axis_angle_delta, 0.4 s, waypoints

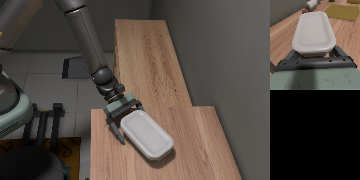R 311 -460 887, -8 -86 -50, -100 9 0, 110. Base. Camera -122 -788 1662, 54 43 -73, 69 -72 8

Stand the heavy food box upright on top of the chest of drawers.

position: 0.8 9.0 3.7; gripper: 11.0
base: 0.0 0.0 0.0
